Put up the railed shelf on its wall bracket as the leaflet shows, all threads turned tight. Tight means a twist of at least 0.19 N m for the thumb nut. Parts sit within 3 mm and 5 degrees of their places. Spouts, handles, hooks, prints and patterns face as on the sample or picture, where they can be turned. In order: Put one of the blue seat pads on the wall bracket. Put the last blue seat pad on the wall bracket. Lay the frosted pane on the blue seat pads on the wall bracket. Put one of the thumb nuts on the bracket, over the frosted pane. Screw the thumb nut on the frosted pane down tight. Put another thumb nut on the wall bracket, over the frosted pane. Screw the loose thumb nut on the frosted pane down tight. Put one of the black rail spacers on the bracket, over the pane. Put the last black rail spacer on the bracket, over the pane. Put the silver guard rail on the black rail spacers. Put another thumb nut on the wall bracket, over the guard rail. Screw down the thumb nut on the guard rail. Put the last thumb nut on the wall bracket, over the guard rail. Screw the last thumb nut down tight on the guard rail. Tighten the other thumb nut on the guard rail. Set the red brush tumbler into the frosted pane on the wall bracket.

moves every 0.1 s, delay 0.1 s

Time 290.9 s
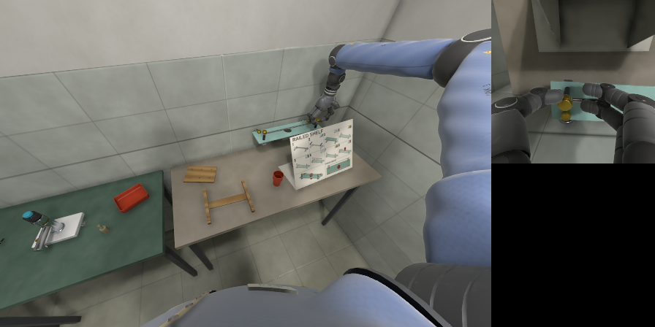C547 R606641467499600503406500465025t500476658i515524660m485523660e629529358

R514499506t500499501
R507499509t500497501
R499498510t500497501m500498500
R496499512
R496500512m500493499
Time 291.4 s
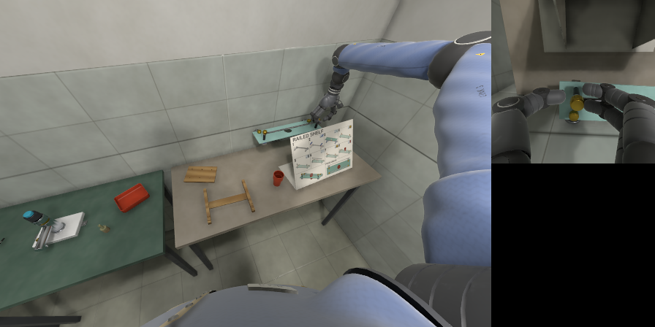C547 R610641470499600503406500465028t500476658i515524660m485529661e626530361

R493499508m500492499
R487498502
R483497499m500495498
R484498496m500499499
R492498491m500502500
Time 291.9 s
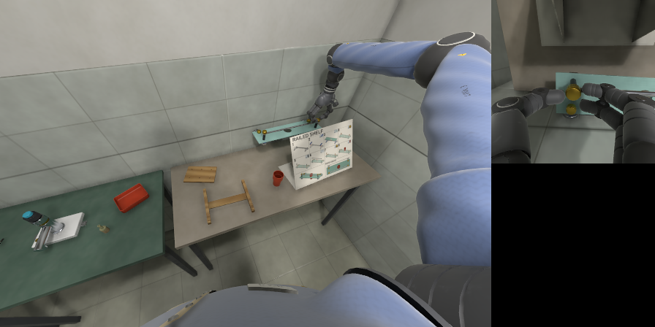C547 R605642474499600503406500465025t500475659i515524660m485521660e620531364

R497498487
R499499482t500506499
R499499480t500507498
R504499485t500509498e509500494
R510499493t500508497
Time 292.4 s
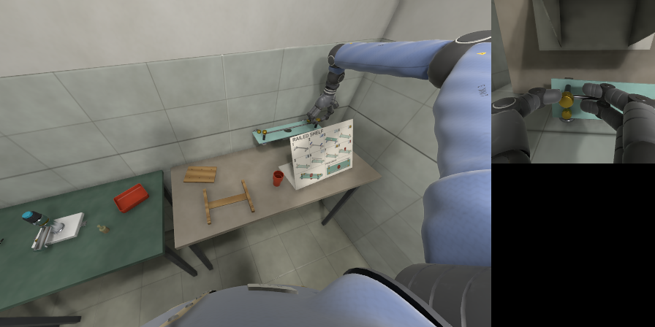C547 R605641468499600503406500465030t500471660i515524660m485523660e627530359

R514499501t500503499
R514499506t500498500
R506499509t500497501
R499498510
R497499512
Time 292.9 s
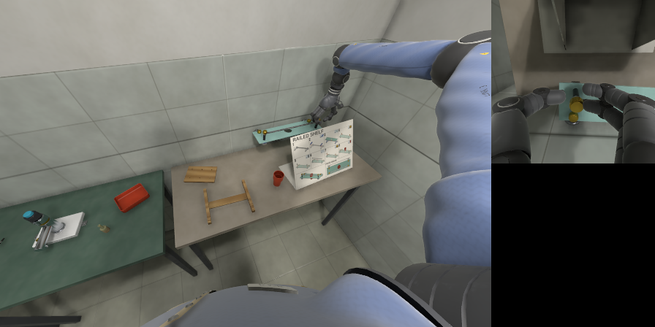C547 R610641470499600503406500465028t500476658i515524660m485529661e626530361

R497499512m500493498
R492499507m500492498
R488498501m500492498
R490498497
R495498493m500500501
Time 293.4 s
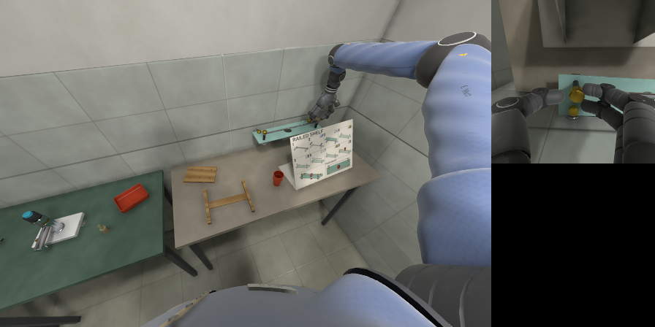C547 R607642474499600503406500465025t500475659i515524660m485521659e621531363

Rm500503501
hold
hold
R501499498498500500500t500498500i500502500m500503500
R503499499497503500500t500497500m500503500
